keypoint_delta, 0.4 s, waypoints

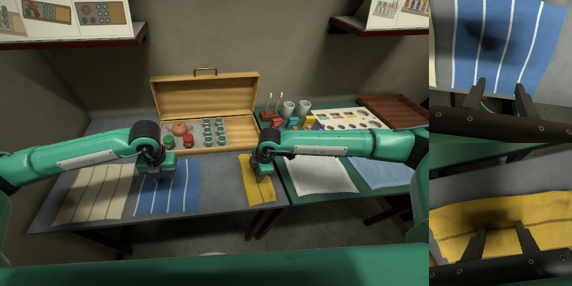R 180 608 358, 0 100 0, 9 0 -100, 50. L -176 516 287, 0 100 -1, 100 0 8, 50. Base. Head -3 49. Camera 625, 0 75 66, 100 0 0

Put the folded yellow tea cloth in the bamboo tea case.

R500506500500499500500499500 L500500500 B500500500
